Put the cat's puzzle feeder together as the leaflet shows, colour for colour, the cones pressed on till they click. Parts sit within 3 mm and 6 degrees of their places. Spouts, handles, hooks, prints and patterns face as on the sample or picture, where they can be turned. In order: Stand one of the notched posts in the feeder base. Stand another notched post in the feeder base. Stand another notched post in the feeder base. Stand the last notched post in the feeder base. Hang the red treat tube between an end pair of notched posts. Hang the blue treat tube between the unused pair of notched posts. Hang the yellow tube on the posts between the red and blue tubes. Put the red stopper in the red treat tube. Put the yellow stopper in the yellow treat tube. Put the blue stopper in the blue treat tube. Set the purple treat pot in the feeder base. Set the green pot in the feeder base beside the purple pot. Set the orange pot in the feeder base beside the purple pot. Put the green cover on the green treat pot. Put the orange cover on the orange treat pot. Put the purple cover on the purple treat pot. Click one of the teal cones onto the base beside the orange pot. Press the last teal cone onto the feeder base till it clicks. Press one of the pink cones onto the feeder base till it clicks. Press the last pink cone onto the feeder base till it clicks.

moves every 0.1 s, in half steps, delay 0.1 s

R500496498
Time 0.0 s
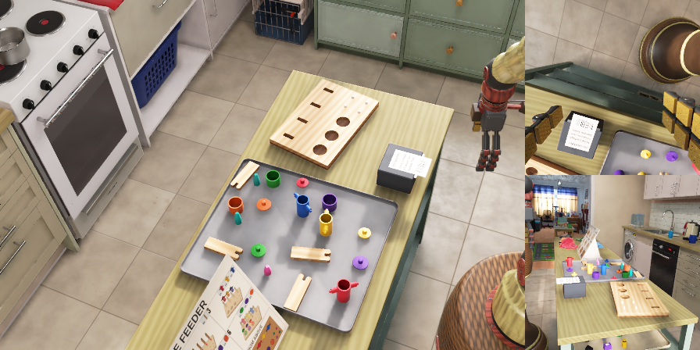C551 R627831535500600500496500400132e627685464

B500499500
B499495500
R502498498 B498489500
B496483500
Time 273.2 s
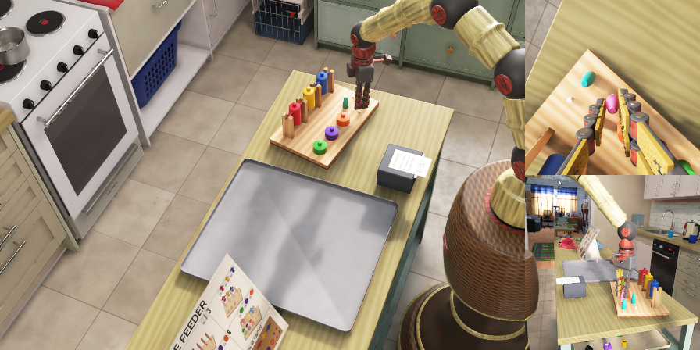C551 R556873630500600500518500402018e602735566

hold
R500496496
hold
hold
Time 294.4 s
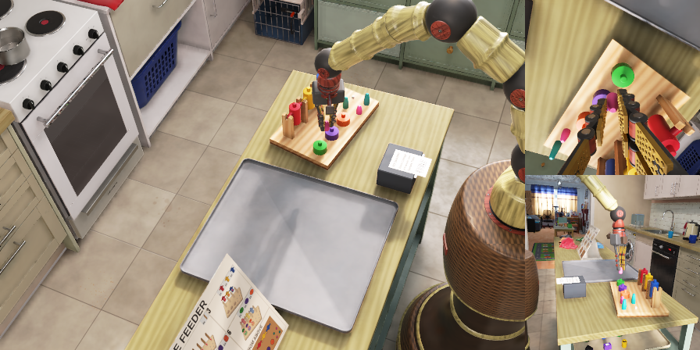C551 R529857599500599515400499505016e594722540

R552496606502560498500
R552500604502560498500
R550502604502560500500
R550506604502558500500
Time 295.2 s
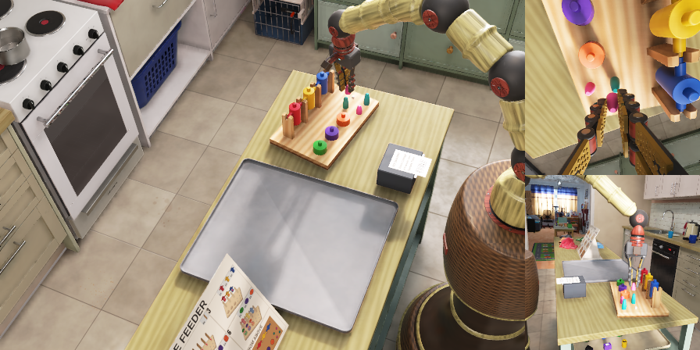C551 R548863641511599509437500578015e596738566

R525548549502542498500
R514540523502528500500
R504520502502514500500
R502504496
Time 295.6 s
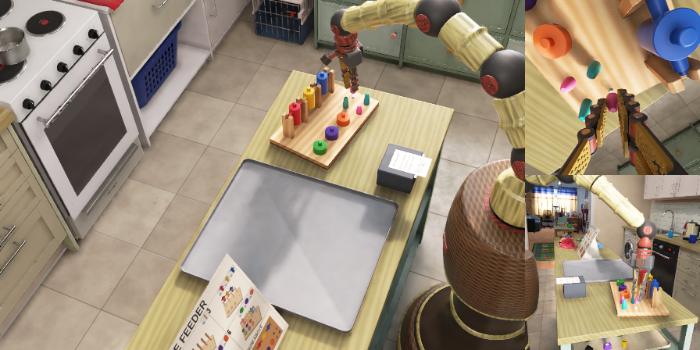C551 R552872648514599507456500590015e595746573

hold
hold
hold
hold
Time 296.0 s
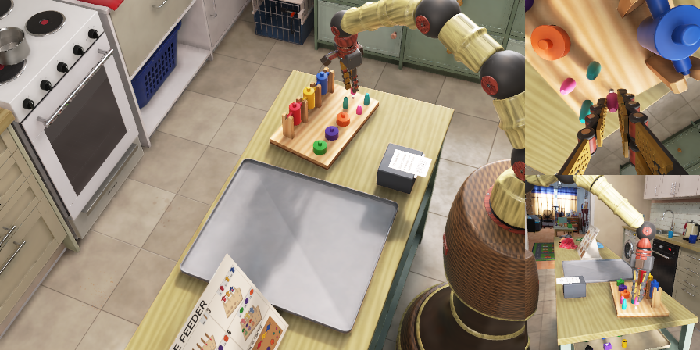C551 R552872648514599507456500590015e595746573

hold
R501494494
hold
hold
hold
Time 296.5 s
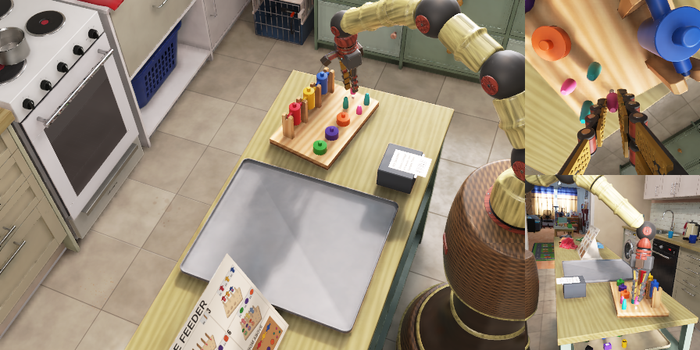C551 R551871648514599507456500590015e595746572

R502508498500500502500
R504518496
R504520496
R504512498
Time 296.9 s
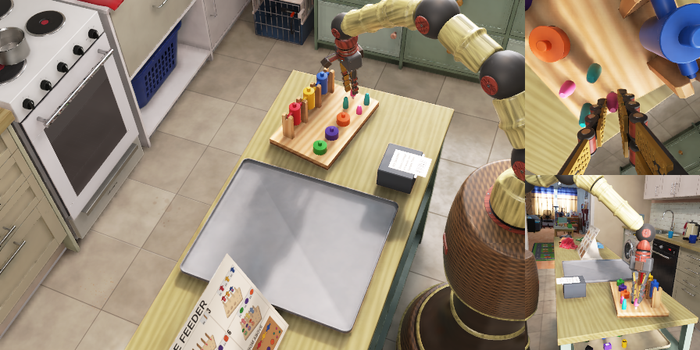C551 R552875648513599507456500590015e595748573

R502510498
R502508496
R502504496
hold
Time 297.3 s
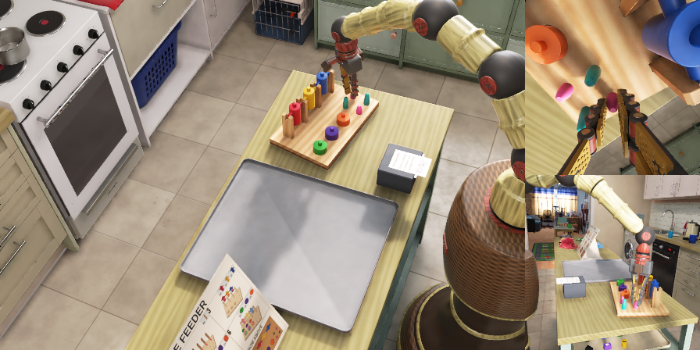C551 R552877648513599507456500590015e594749574

hold
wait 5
R502500496
R504506496
R505512494
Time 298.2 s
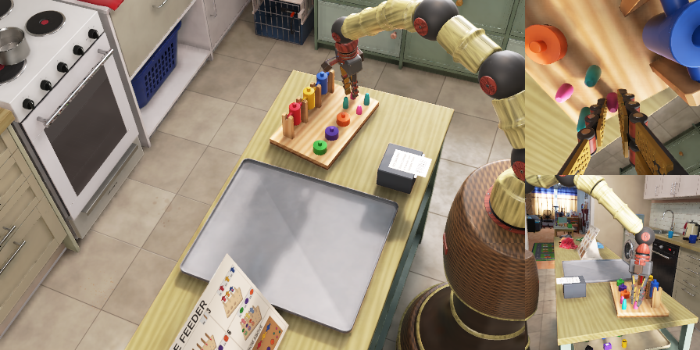C551 R552878648513599507456499590015e594749574

R505512494
R507512493
hold
hold
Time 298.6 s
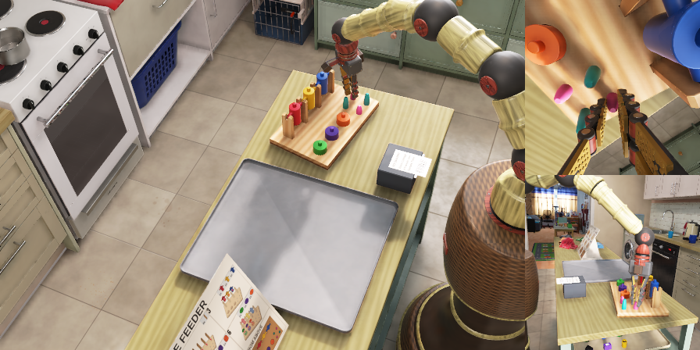C551 R552878648513599507456499590015e594750574

R505504494
R504498496
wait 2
R504494496
hold
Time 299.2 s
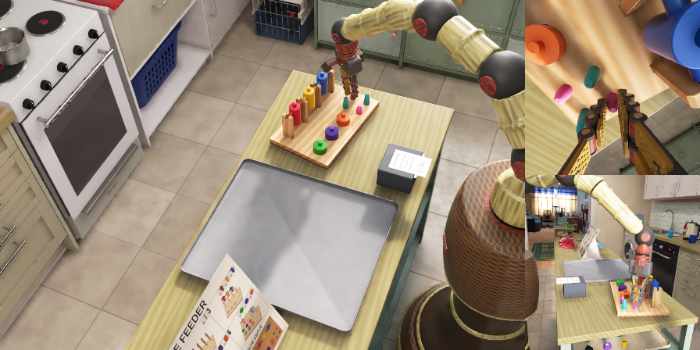C551 R552878648513599507456499590015e594749574

R502492496
hold
hold
R502496496500500500500
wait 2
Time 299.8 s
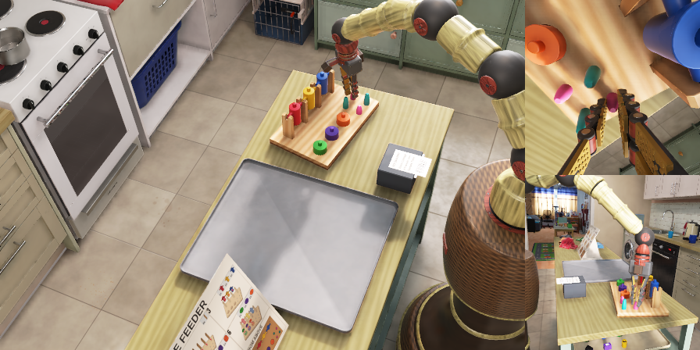C551 R552878648513599507456499590015e594749573

hold
R502496498500500500540
R502496498500500500540
R502496498500500500540
R502496498500500500540
R502496498500500500540
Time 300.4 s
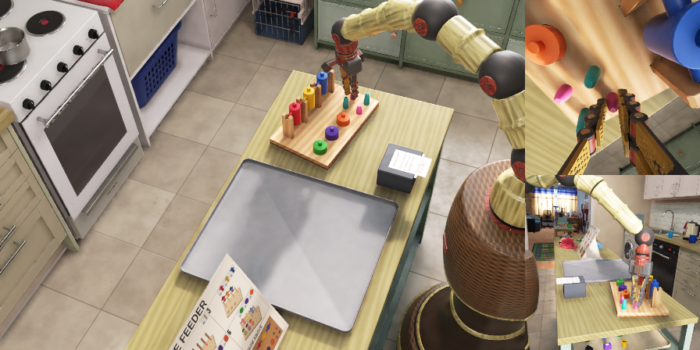C551 R552878648513599507456499590022e594749573

R502494498500500500538
hold
hold
hold
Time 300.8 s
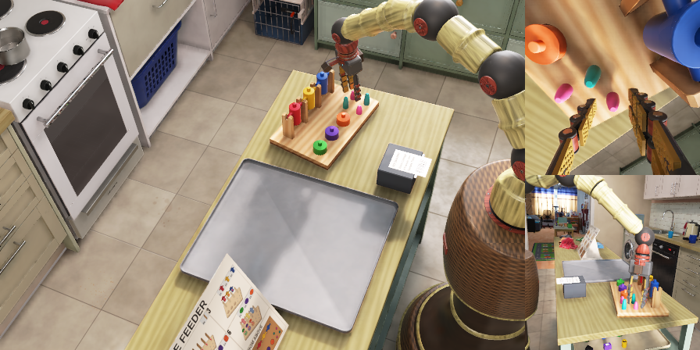C551 R552878648513599507456499590056e594749573

hold
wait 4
R502488496
R500468496500502502500
R493442491498506502500
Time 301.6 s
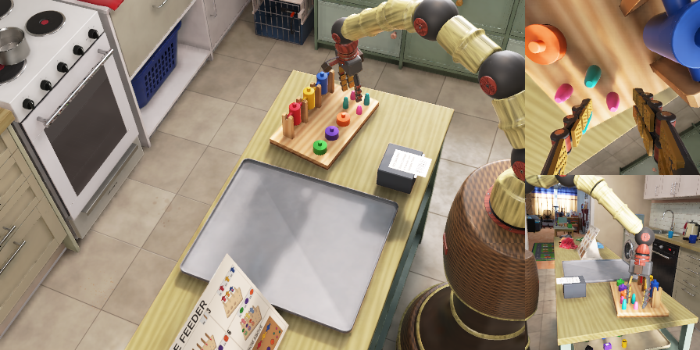C551 R552877647513599507456499590060e595748573

R482420480497514506500
R467410469497522508500
R456408457497526510500
R448412453495528508500
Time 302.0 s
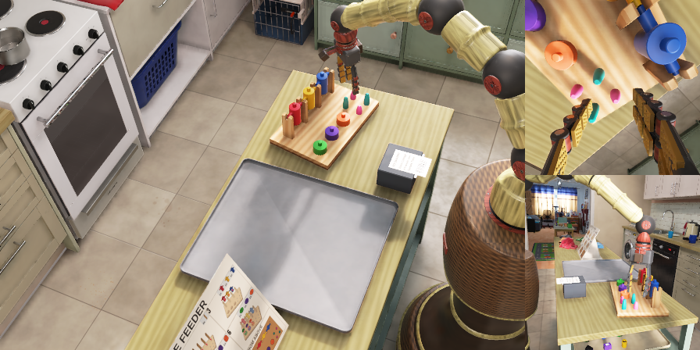C551 R547861643510599505467499594060e596738567

R447414452495528510500
R447418452497528510500
R450422453497526510500
R456430457497522508500
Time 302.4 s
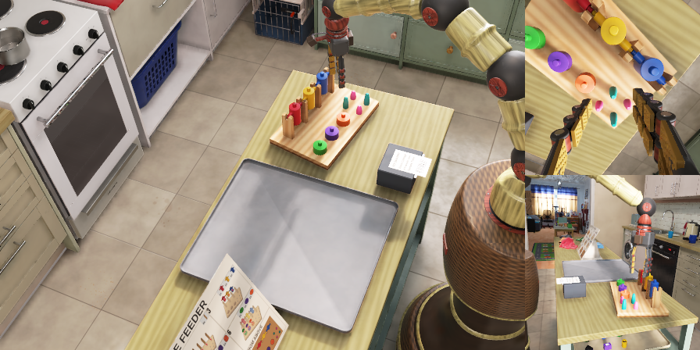C551 R536845633504600501486499599060e596730560

R467448467497516506500
R480466480500510504500
R491486489
R498492496500502502500
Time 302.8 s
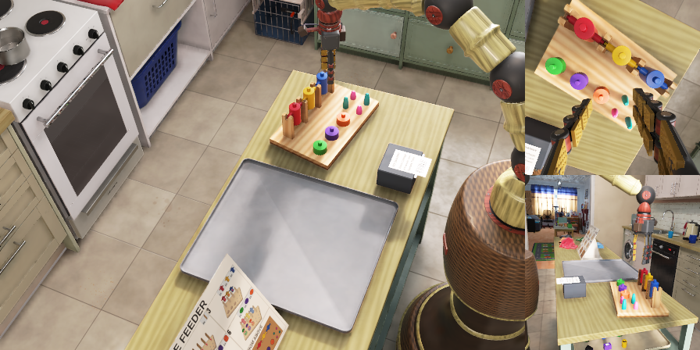C551 R530836628500600500496500600060e596727556

hold
hold
R502496496500500500540
R502496498500500500540
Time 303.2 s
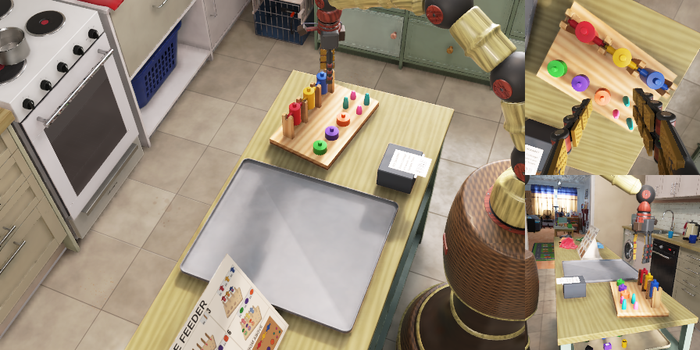C551 R530836628500600500497500600060e596727556

R502496498500500500540
R502496498500500500540
R502496498500500500540
R502496498500500500540
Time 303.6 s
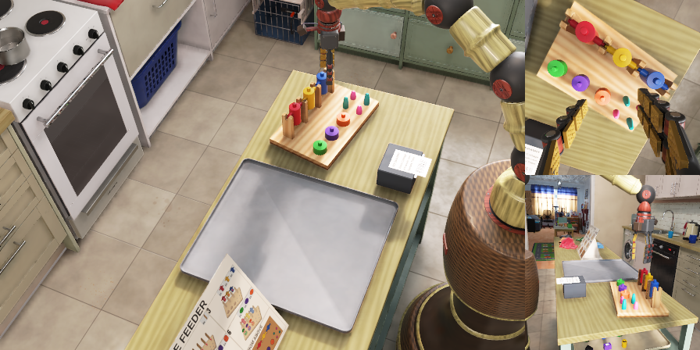C551 R530836628500600500497500600082e596727557

R502496498500500500538
hold
hold
R502496496
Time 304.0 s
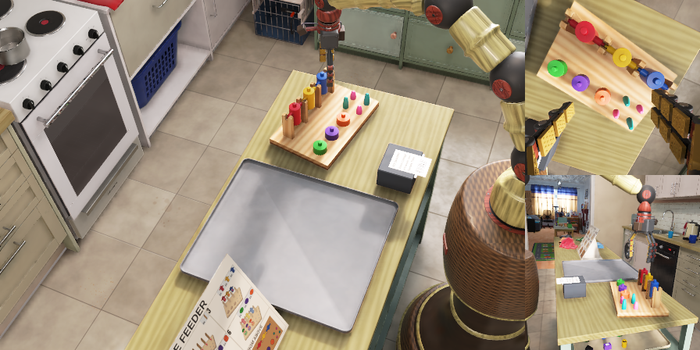C551 R530836628500600500497500600117e596727557

hold
hold
hold
hold
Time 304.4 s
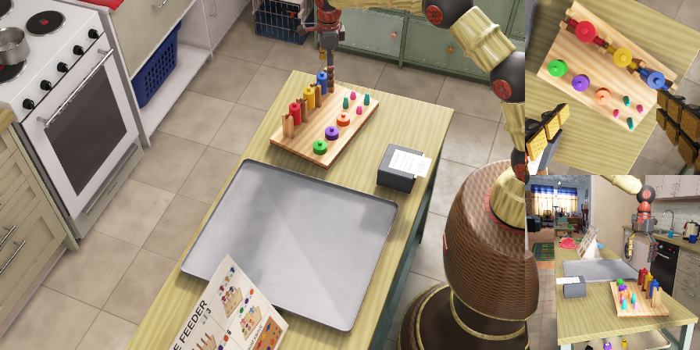C551 R530836628500600500497500600120e596727557

hold
hold
hold
hold
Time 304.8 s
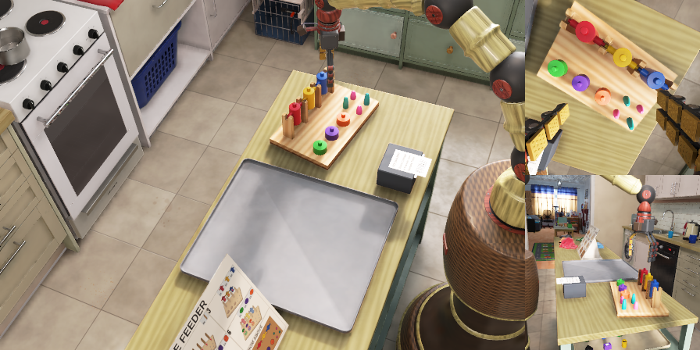C551 R530836628500600500497500600120e596727557

hold
hold
hold
hold
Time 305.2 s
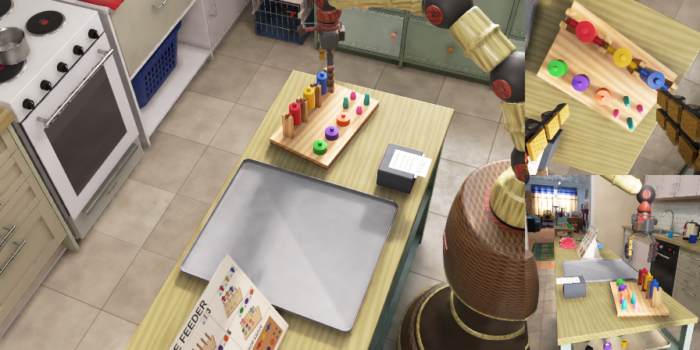C551 R530836628500600500497500600120e596727557

done
